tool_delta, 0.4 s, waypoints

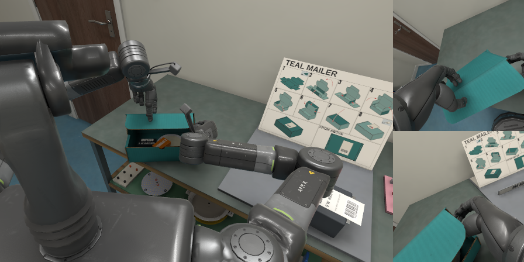R 10 526 639, -41 55 73, 88 1 48, 6, tips 16 34 125, 24 56 125, 6 54 125, -10 43 56, -22 42 51. L -137 455 622, 1 98 -19, 6 -19 -98, 39, tips 16 -19 124, 24 -74 125, 6 -72 125, -10 -40 66, -21 -39 59. Base. Camera 1441, 2 65 76, 100 -3 0

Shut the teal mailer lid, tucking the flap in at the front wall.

R497501493500500500519t499492499i500509500m500511500r501497505l500499504 L500500500500500500501t500500500m500498500r500500499l500500500 B500500500
